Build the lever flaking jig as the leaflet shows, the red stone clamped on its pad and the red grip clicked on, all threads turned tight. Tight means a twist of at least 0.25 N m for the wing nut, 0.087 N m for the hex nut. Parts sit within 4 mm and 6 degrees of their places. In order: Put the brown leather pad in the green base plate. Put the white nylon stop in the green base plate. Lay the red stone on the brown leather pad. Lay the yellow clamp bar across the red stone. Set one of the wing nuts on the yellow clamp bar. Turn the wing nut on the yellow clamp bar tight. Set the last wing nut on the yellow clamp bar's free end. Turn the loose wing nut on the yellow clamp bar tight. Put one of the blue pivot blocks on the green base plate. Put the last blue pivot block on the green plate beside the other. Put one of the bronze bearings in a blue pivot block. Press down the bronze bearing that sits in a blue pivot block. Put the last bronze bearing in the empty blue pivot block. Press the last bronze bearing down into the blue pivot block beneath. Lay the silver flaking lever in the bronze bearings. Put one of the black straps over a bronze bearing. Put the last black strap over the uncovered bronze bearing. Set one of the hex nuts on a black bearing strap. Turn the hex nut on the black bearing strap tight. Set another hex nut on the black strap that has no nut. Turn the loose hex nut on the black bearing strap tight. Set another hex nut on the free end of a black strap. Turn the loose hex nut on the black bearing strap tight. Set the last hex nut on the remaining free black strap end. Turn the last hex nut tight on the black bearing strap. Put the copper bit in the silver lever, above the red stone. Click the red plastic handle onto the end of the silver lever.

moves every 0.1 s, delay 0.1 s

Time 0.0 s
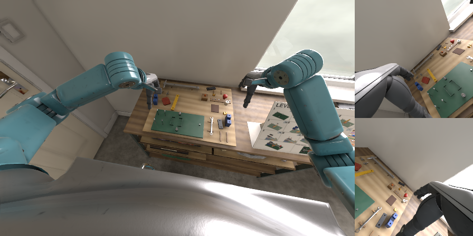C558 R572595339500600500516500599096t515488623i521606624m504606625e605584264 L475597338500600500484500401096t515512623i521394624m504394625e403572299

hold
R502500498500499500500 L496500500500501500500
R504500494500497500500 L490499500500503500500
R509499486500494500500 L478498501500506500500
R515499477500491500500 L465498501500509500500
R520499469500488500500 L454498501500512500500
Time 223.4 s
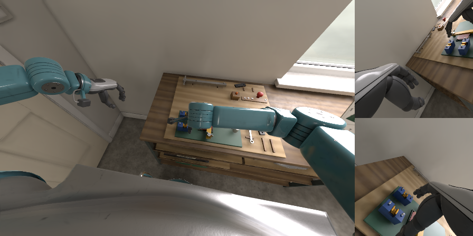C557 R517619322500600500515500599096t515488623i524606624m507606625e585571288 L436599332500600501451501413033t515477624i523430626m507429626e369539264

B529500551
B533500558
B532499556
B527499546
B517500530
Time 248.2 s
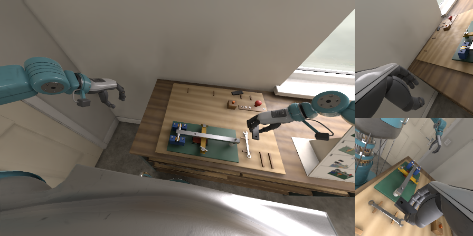C558 R586619310501600500405501531021t515528624i524563626m506563625e633546243 L436599332500600500451500413033t515477624i523430626m507429626e369539264

R462500505500520501500
R462499506500520500500
R462500505500519500500
R462500505500519501500
R462500505500520501500e490507522
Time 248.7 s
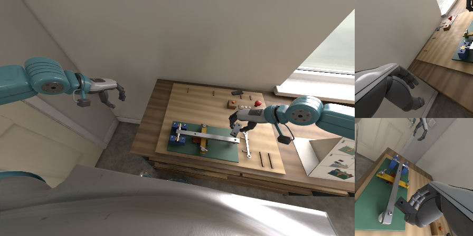C558 R564620313501600500423501564021t515528624i524563626m506563625e630546251 L436599332500600500451500413033t515477624i523430626m507429626e369539264

R462500505500520501500e487511525
R462499506500520500500
R463499507500520500500
R463499506501520500500
R462500506501519501500
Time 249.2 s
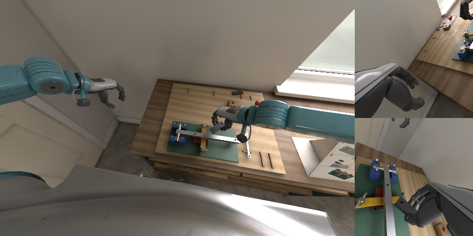C558 R544619315501600499451501587021t515528624i524563626m506563625e621554265 L436599332500600500451500413033t515477624i523430626m507429626e369539264

R462500506501519501500
R462500506500520500500e462518533
R462499505500520500500e458516532
R462499505500519500500e455516529
R463500505500519500500e452516525
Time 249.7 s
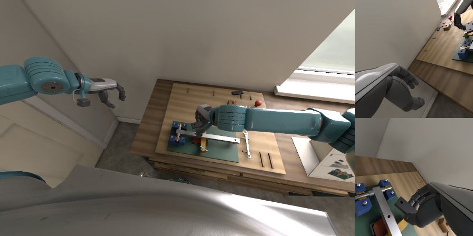C558 R524619318500600499484500599021t515528624i524563626m506563625e600564281 L436599332500600500451500413033t515477624i523430626m507429626e369539264

R463500505500519500500e450514521
R465501504500518500500
R469503504501515500500
R478505503501511500500
R487506502500506500500
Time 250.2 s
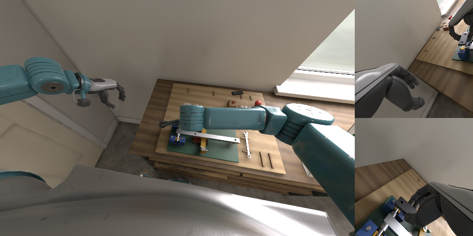C558 R507620320500600500513500599021t515528624i524563626m506563625e577571288 L436599332500600500451500413033t515477624i523430626m507429626e369539264

R495505500500503500500
R499502500
hold
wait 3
Rt503518495i499491497
hold
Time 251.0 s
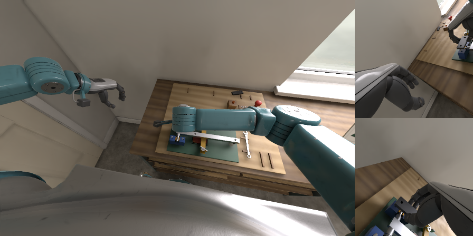C558 R506621321500600500516500599021t515528624i524563626m506563625e575572288 L436599332500600500451500413033t515477624i523430626m507429626e369539264

hold
R500501501
R500503502
R500505502500500501500
R500506502
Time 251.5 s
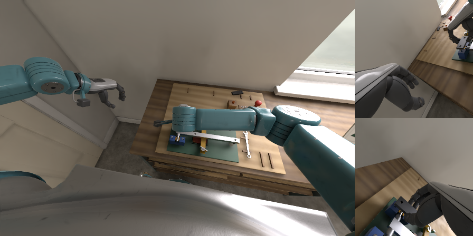C558 R506622321499600500516500599021t516527625i524563625m506563625e575573288 L436599332500600500451500413033t515477624i523430626m507429626e369539264

R500506501
R500506500
R500506499
R500506500
R500505500
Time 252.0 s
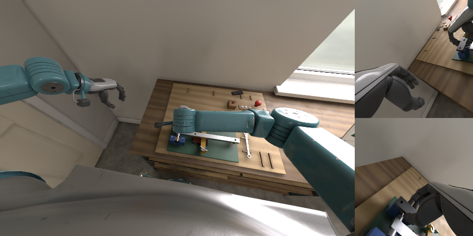C558 R506625321499600500516500599021t516527625i524563625m506563625e575574287 L436599332500600500451500413033t515477624i523430626m507429626e369539264

R500505500
R500506500
R500506500
R500504500e499499501
R500500500
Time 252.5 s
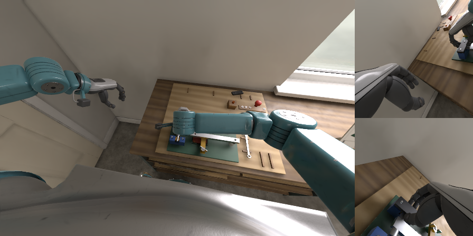C557 R506628322499600500516500599021t515528624i524563625m506563625e575575287 L436599332500600500451500413033t515477624i523430626m507429626e369539265

hold
hold
Rt502518495m499493498
hold
hold
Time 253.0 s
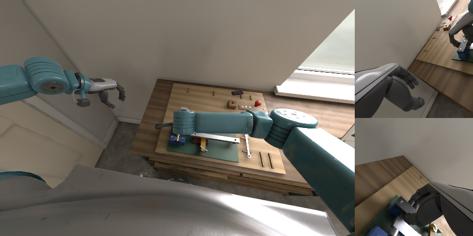C558 R506628321499600500516500599021t516528625i524563625m506563625e575574287 L436599332500600500451500413033t515477624i523430626m507429626e369539264

R500501500
R500502500
R500504500
R500506500
R500507500
hold
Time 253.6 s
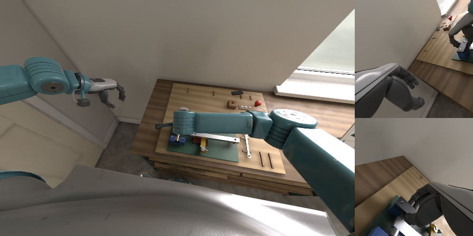C557 R505628322498600500516500599021t515528624i524563625m506564626e575575287 L436599332500600501451500413033t515477624i523430626m507429626e369539265

R500500501500500500500
R501500500
hold
hold
hold
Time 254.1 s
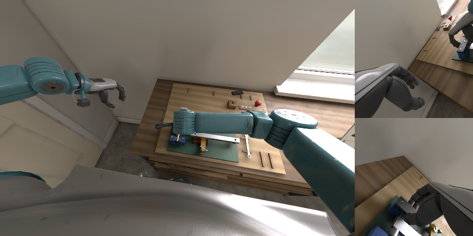C558 R505628322498600500516500599021t515528624i524563625m506564626e575575287 L436599332500600500451500413033t515477624i523430626m507429626e369539264

hold
Rt501516495i499492497m500493497
Rt501507498i499496499m500497499
R500501500501500499500t500499500i500501500m500501500
Rt500499500
Rt500498500i500502500m500502500
Rt500498500i500502500m500502500
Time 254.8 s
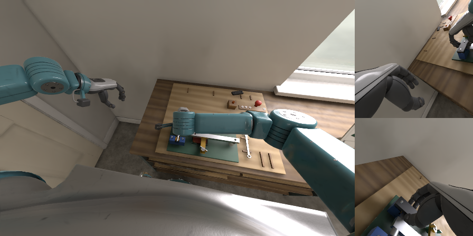C558 R506628322499600501516499599024t515526624i524565626m506565626e575575287 L436599332500600500451500413033t515477624i523430626m507429626e369539264

Rt501496500i500504500m500504500
Rt501495500i500505500m500505500
Rt501495500
hold
Rt501496501
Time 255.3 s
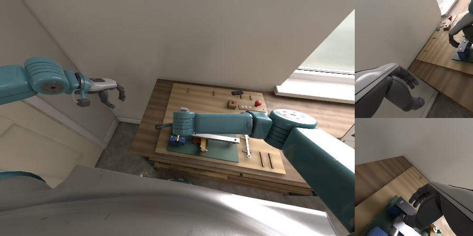C558 R506628322499600501516499599032t515523624i524570626m506570626e575575287 L436599332500600500451500413033t515477624i523430626m507429626e369539264

hold
Rt501496501
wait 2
R500497499t501495501
R500493499
R500486500t500497500
R500479501t500503500
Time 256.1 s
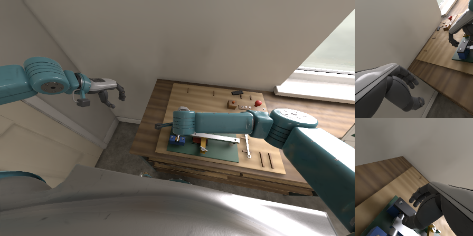C558 R506625321499600501515499599037t516519625i524571626m506571626e575574288 L436599332500600500451500413033t515477624i523430626m507429626e369539264

R500480500
R500484500t500503500
R500491500
hold
hold
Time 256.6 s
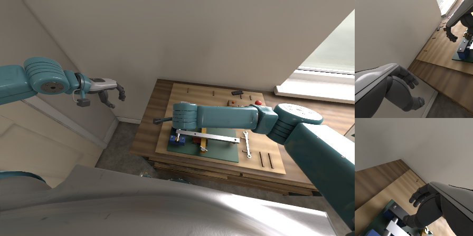C558 R506618321499600501516499599034t516522625i524571626m506571626e575571289 L436599332500600500451500413033t515477624i523430626m507429626e369539264

hold
B500499505
B500498517
B499497532
B499495546
B499493557
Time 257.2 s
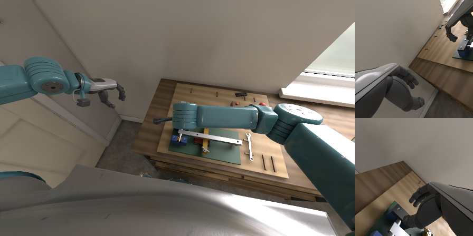C558 R506618321499600501516499599034t516522625i524571626m506571626e574571290 L436599332500600500451500413033t515477624i523430626m507429626e369539261

B499492565
R500500500 B498492570
B498492570
B499492567
B499493561
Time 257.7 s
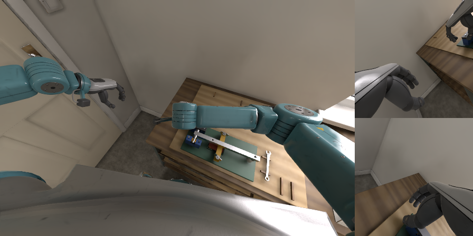C558 R506618321499600501516499599034t516522625i524571626m506571626e575571289 L436599332500600501451501413033t515477624i523430626m507429626e369539264

B499494551
B499496539
B500497525
hold
hold
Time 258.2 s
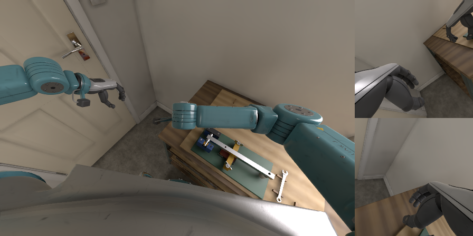C557 R506618321499600501516499599034t516522625i524571626m506571626e575571289 L436599332500600501451501413033t515477624i523430626m507429626e370539264

hold
hold
hold
hold
R507500500
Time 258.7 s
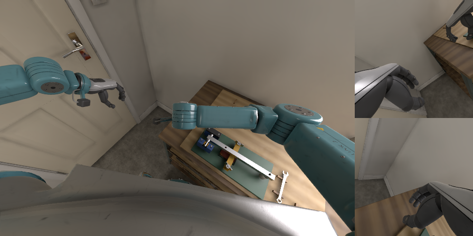C558 R505618321499600501516499599034t516522625i524571626m506571626e575571289 L436599332500600500451500413033t515477624i523430626m507429626e369539264

R515500500
R528500501500501500500
R541501502
R550501502500501500500e546492484
R555500502500502500500e549489480
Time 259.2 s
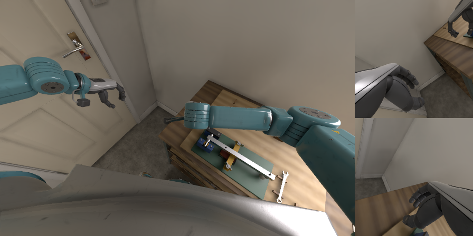C558 R519618322499600501517499599034t516522625i524571626m506571626e591570284 L436599332500600500451500413033t515477624i523430626m507429626e369539264

R557500502e548488476
R557501502e546488472
R557500503499501500500e542487469
R557500503500502500500e539485467
R556500502500502500500
